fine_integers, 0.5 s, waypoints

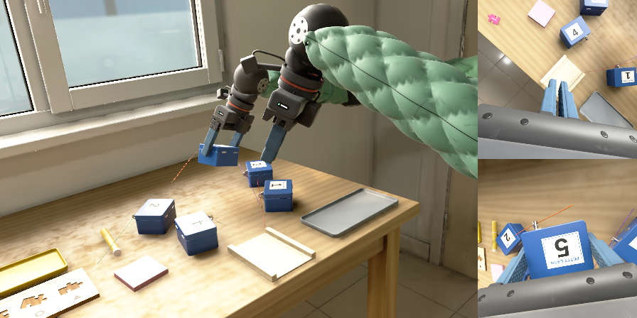R 940 122 131, 47 12 -88, -35 -88 -31, 90. L 733 426 230, 42 -5 -90, -11 -99 0, 6. Camera 590 1049 448, 29 -90 -33, -96 -27 -9
94026,12204,13072,-27672,6240,-6482,8958,73309,42622,23043,30346,-1733,6793,600

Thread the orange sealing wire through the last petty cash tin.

95081,11547,6029,-27937,8721,-6544,7956,73312,42589,23047,30344,-1742,6789,800
